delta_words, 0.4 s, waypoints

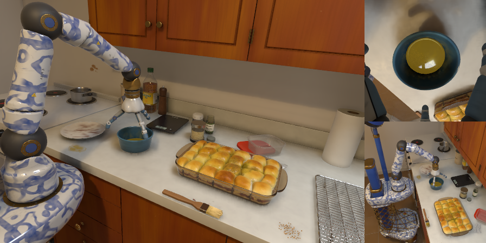R -178 401 885, 3 100 3, 100 -4 9, 142, tips 0 -109 127, 96 55 129, -96 55 129. Camera 486, 3 37 93, 100 -7 0

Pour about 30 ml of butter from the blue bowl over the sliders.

R right 3 down 33 away 3 tipnear 2 tipleft 1t500500499i500500500m500500500
